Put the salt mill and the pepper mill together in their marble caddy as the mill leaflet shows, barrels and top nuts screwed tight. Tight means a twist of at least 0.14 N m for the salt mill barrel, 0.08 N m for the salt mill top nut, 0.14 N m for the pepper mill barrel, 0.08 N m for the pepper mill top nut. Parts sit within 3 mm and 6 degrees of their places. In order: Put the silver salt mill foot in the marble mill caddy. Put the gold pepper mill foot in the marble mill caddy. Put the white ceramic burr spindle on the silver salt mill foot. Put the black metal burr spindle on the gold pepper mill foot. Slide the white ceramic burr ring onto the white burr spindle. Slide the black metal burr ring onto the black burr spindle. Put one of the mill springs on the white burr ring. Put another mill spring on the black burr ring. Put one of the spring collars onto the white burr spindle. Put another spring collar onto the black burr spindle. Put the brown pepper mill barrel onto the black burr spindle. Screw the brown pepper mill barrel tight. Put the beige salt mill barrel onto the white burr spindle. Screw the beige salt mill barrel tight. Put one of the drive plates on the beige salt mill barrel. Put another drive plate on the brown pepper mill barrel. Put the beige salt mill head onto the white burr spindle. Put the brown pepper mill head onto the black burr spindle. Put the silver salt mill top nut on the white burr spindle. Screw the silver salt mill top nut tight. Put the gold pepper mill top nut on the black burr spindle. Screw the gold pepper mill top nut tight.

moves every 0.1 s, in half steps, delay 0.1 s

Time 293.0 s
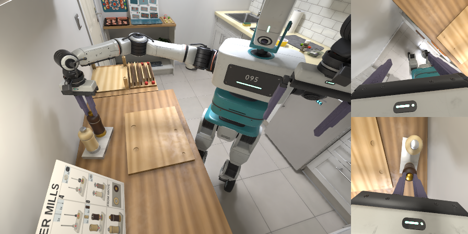C546 R405640385500600500402500521024e458577438 L589589332500600500410500543128e663536335

R498510501500620500500
R498508501500612500500
R498506501500570500500
R500502500500526500517
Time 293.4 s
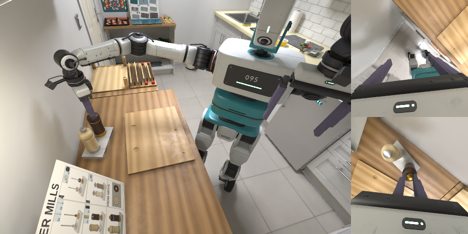C546 R405640385500600500439500579024e458577438 L589589331500600500410500543128e663536335

R500500500
hold
hold
hold
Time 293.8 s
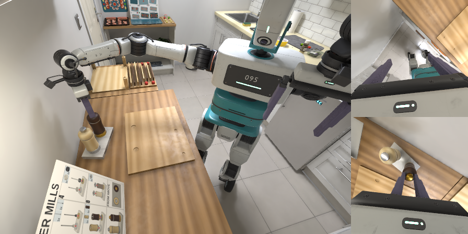C546 R405640385500600500443500582040e458577438 L589589331500600500410500543128e663536335

hold
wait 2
R500500500500456500500
R500500500500414500500
R500502500500398500500
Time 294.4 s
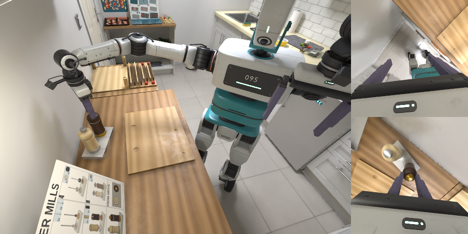C546 R405640385500600500420500561041e458577438 L589589331500600500410500543128e663536335

R500502500500396500500
R500500500500396500500
R500500500500398500500e501496502
R500500500500398500500
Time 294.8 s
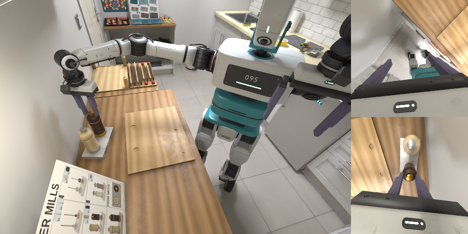C546 R405640386500600500401500487041e458578439 L589589331500600500410500543128e663536335

R500498500500396500500
R500500500502396499500
R500500500502398499500
R500500500500398500500
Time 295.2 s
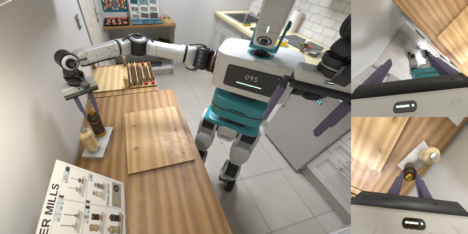C546 R405640385500600500439500421041e458578439 L589589331500600500410500543128e663536335

R500500500500398500500
R500500500500398500500e499496498
R500500500500396500500
R500500500500396500500
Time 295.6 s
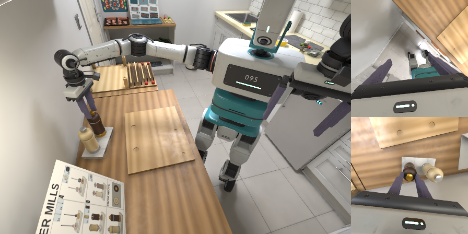C546 R405640385499600500512500401041e458578439 L589589331500600500410500543128e663536335

R501502502502404499471
R500500500502440499500
hold
R500500500
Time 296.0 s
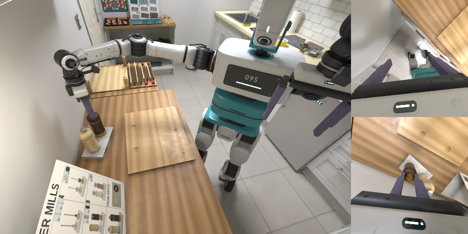C546 R405640385500600500555500416025e458578439 L589589331500600500410500543128e663536335

hold
hold
R500502500500508500500
R498504501500548500500
R498508501500594500500
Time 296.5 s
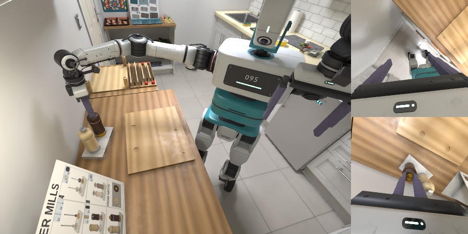C546 R405640385500600500541500409024e458578439 L589589331500600500410500543128e663536335

R498510501500616500500e500496500
R498510501500618500500
R498510501500618500500
R498510501500620500500
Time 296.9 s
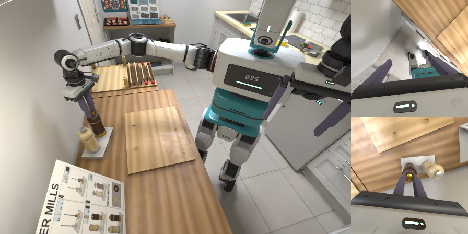C546 R405640385500600500468500405024e458578438 L589589332500600500410500543128e663536335

R498510501500620500500
R498510501500620500500
R498510501500620500500e501496502
R498510501500618500500
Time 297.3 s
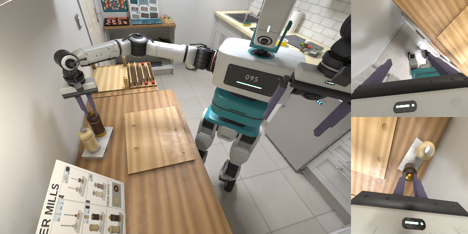C546 R405640385500600500403500477024e458577438 L589589331500600500410500543128e663536335

R498510501500618500500
R496510502500620500500
R496510502500620500500
R498508501500612500500
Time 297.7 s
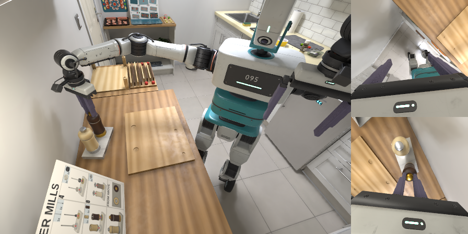C546 R405640385500600500414500551024e458577438 L589589332500600500410500543128e663536335

R498504501501570502500
R500502500501526502517
R500500500
hold
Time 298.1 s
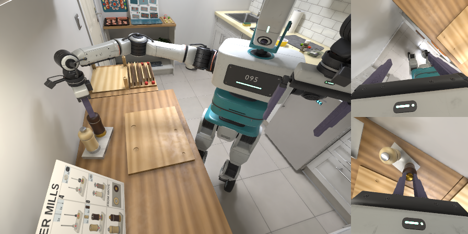C546 R405640385500600500443500582035e458577439 L589589331500600500410500543128e663536335

hold
R500498500
hold
hold
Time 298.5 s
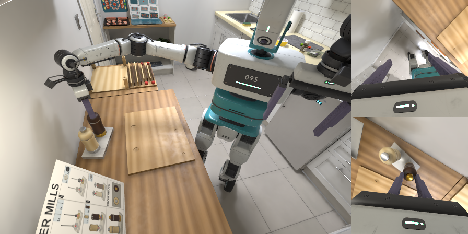C546 R405640385500600500443500582041e458577439 L589589331500600500410500543128e663536335

hold
R500502500499456498500e502494499
R500502500499414498500
R500500500500398500500
R500500500500398500500
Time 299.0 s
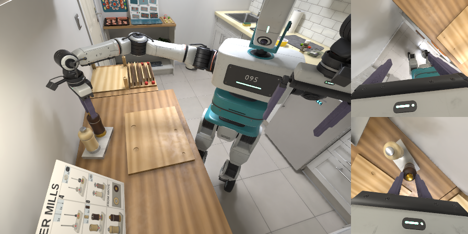C546 R405640385500600500415500553041e458577439 L589589331500600500410500543128e663536335

R500502500500398500500
R500502500500396500500
R500500500500396500500
R500500500500398500500
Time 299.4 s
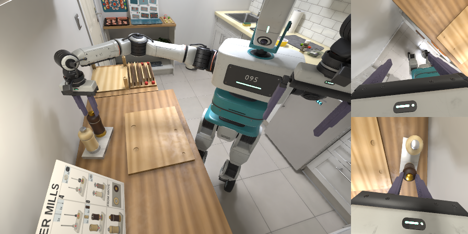C546 R405640385500600500401500487041e458578439 L589589331500600500410500543128e663536335

R500500500500398500500e499498498
R500500500500396500500
R500500500500396500500
R501500502502398499500
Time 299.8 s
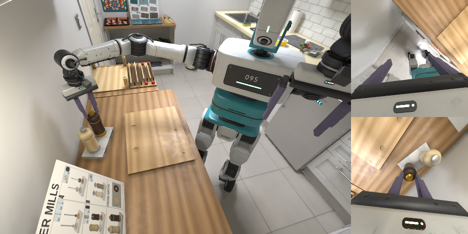C546 R405640385500600500447500415041e458578439 L589589331500600500410500543128e663536335

R500500500500398500500
R499500498500396500500e502496499
R500500500500396500500
R500498500500404500471
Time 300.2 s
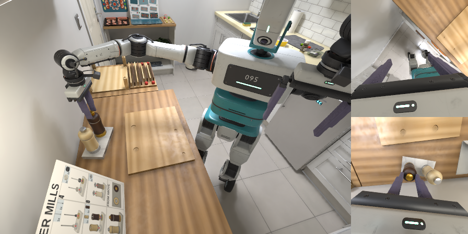C546 R405640385500600500521500402041e458578439 L589589331500600500410500543128e663536335

R501502502500440500500
hold
hold
hold
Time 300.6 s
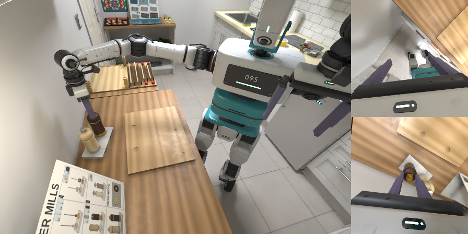C546 R405640386500600500555500416025e458578439 L589589331500600500410500543128e663536335

hold
R499500498500508500500
R497504499500548500500
R498506501500594500500
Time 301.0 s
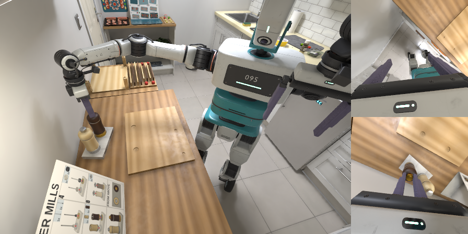C546 R405640385500600500549500413024e458578439 L589589331500600500410500543128e663536335

R498508501500614500500
R498508501500618500500e501496502
R498508501500618500500e501492502
R498508501500620500500
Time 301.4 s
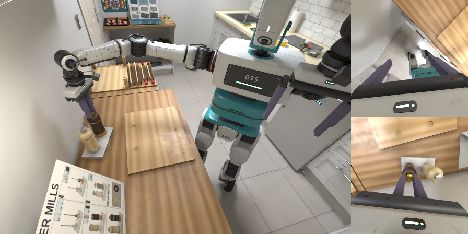C546 R405640385500600500478500402024e458578438 L589589332500600500410500543128e663536335

R499508503500620500500
R499508503500618500500
R498508501500618500500
R498508501502620499500
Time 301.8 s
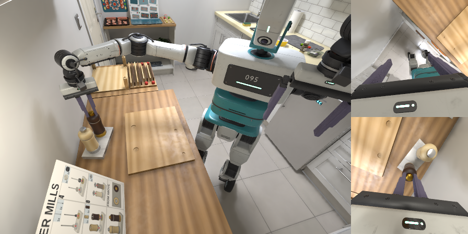C546 R405640385500600499410500456024e458578439 L589589331500600500410500543128e663536335

R498508501502620499500
R499508503500618500500
R499508503500618500500e499496503
R499506503500612500500e501490502
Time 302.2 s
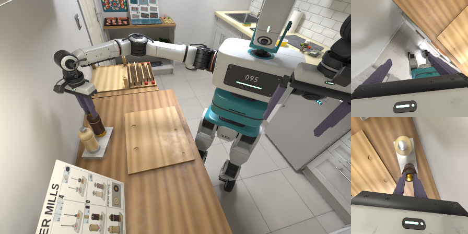C546 R405640385500600500414500551024e458577439 L589589331500600500410500543128e663536335

R501504502502570499500
R501500502502526499517
R501498502
R501498502500500500500
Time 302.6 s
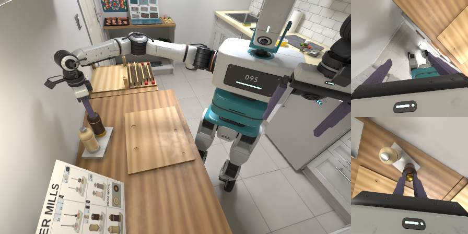C546 R405640385500600500443500582024e458576438 L589589331500600500410500543128e663536335

hold
R500498500
hold
hold
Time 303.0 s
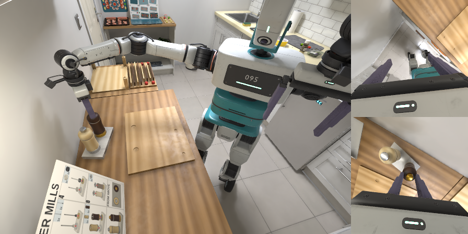C546 R405640386500600500443500582041e458576439 L589589331500600500410500543128e663536335

hold
R500502500500452500500
R500502500500402500500
R500502500500384500500
R500500500500384500500
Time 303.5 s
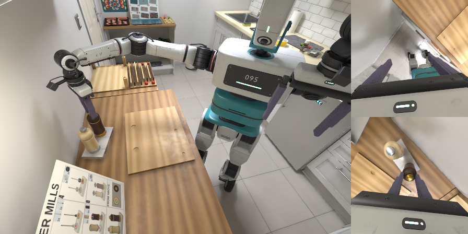C546 R405640385500600500418500557041e458577439 L589589331500600500410500543128e663536335

R500500500500384500500
R500500500500384500500
R500500500500384500500
R500500500502384499500e503494496
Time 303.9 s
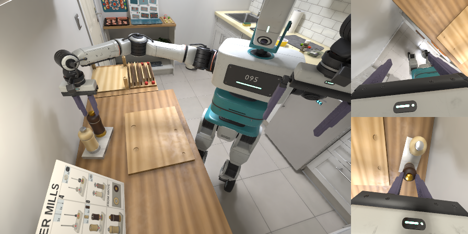C546 R405640385500600500407500463041e458578439 L589589331500600500410500543128e663536335

R500500500502384499500
R502498499500384500500
R501502502500384500500
R500502500500382500500
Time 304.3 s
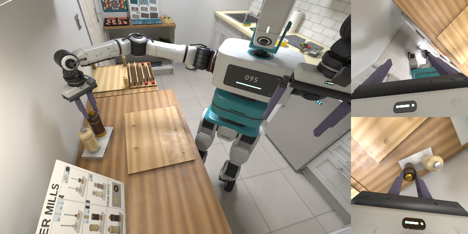C546 R405640385500600500469500405041e458578439 L589589331500600500410500543128e663536335

R500500500500384500500
R500500500502392499471
R500500500502432499500
R499500498500476500500
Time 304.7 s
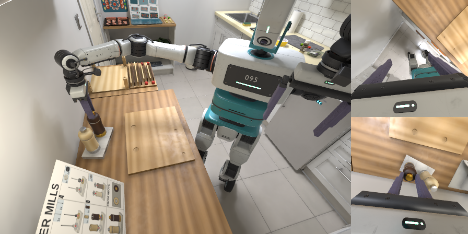C546 R405640385500600500548500412041e458579439 L589589331500600500410500543128e663536335

R500500500
hold
hold
R500500500500508500500
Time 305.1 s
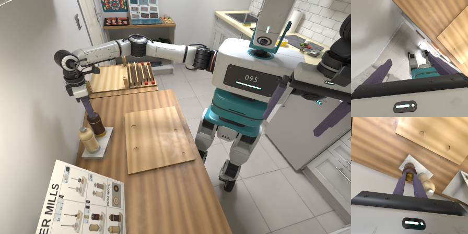C546 R405640385500600500551500414024e458579439 L589589331500600500410500543128e663536335

R498504501500548500500e500496500
R498508501500592500500
R498508501500612500500
R498508501500614500500
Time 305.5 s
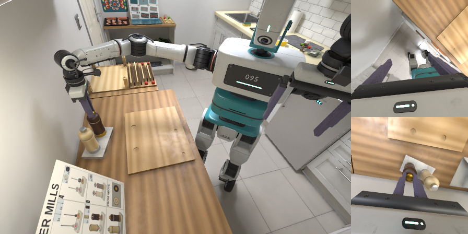C546 R405640385500600500518500402024e458578439 L589589332500600500410500543128e663536335

R498508501500616500500
R498508501500616500500e501498502
R498508501500616500500e501496502
R498508501500616500500e501496502
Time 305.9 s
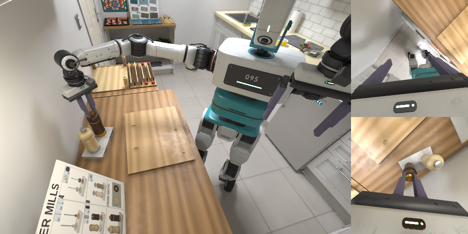C546 R405640386500600500429500429024e458578438 L589589331500600500410500543128e663536335

R498508501500616500500
R498508501500616500500
R497508499500616500500
R498508501500608500500
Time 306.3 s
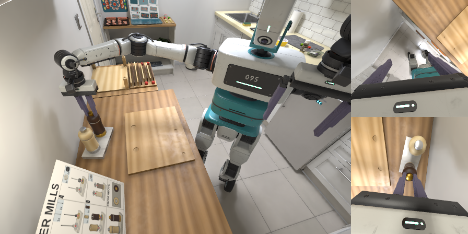C546 R405640386500600500400500509024e458577438 L589589331500600500410500543128e663536335

R500504500501568502500
R501500502501526502517
hold
R500498500
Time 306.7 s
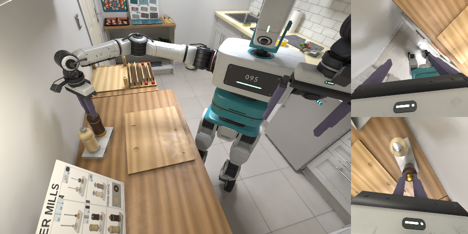C546 R405640385500600500412500548024e458578439 L589589331500600500410500543128e663536335

hold
hold
hold
hold
hold
